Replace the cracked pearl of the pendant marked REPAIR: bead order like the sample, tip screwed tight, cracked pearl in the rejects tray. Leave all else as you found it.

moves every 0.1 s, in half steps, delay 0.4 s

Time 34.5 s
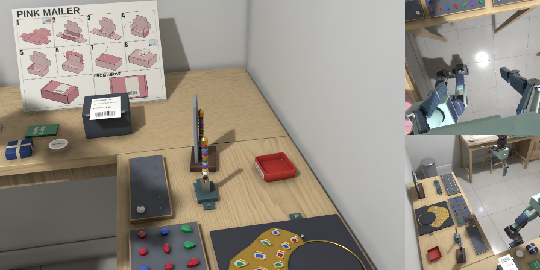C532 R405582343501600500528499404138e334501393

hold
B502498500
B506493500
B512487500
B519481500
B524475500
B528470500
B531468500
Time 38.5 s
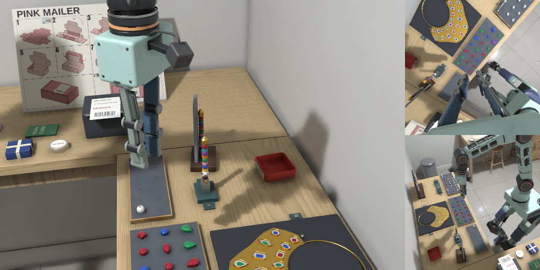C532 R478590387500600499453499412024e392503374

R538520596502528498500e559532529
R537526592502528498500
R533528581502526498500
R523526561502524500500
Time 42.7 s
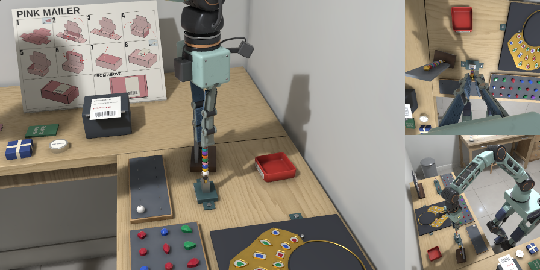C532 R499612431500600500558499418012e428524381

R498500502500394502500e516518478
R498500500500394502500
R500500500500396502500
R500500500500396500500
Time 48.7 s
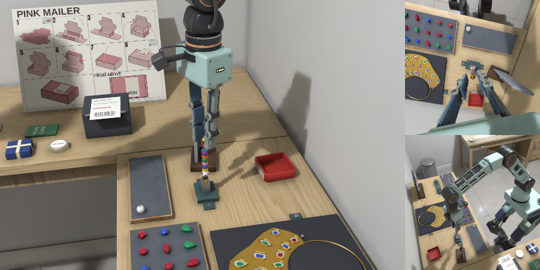C532 R499612430500600500441500580022e420520398

R500500500500488500500
R500500500500468500500
R500500500500442500500e507500482
R500500500500416500500
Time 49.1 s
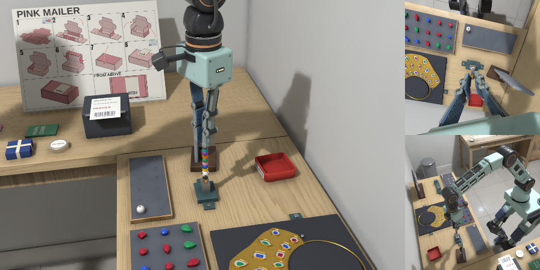C532 R499612430500600500441500581012e420520398

R500500500502402502500
R500500500502396502500
R498500500500396502500
R498500500500398502500
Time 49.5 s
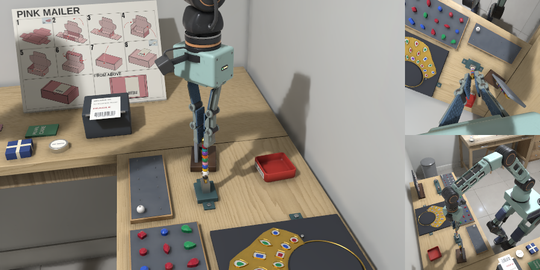C532 R499612431500600500418501557012e421520397

R498500500500396502500
R500500500500396502500e513506475
R500500500500396502500
R500500500500396502500
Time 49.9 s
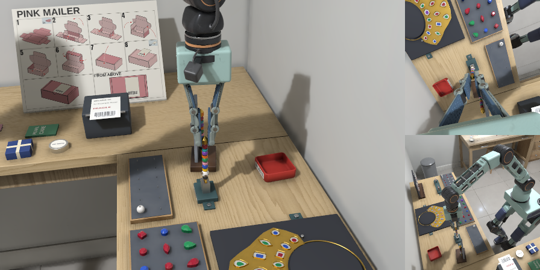C532 R499612431500600500401500483012e422521393

R500500500500396502500
R498500500500396502500
R500500500502396502500
R500500500500398502500e513510475
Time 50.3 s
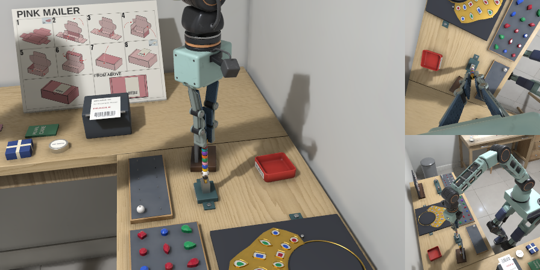C532 R499612431500600500442500418012e425522388

R500500500500396502500
R500500500500396502500
R498500500502396502500
R498500500500396502500
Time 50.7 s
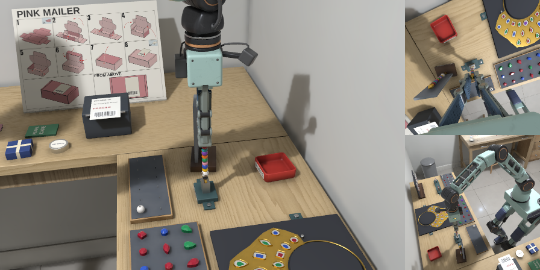C532 R499612431500600500517500401012e427523384

R498500500500398502500
R500500500500398502500e516516476
R500500500502396502500
R500500500502396502500
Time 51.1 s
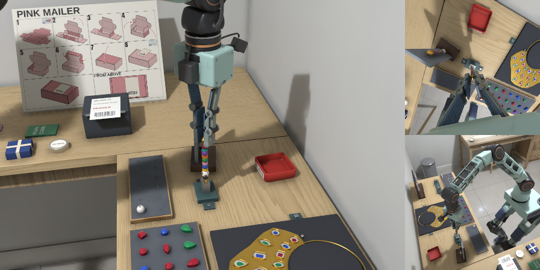C532 R499612430500600500582500443012e430525379

R498500502500396502500
R498500502500396500500e516522478
R500500500500396500500
R500500500502396502500
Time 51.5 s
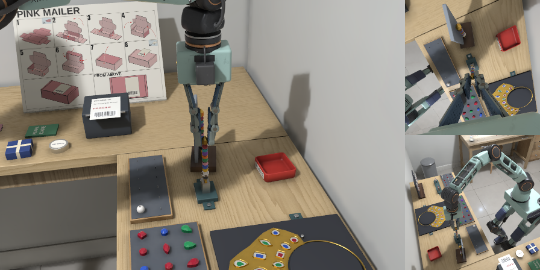C532 R499612430500600500599500516012e432528375

R500500500500398502500
R500500500500398500500
R500500502500398502500
R500500502502396502500e517526482
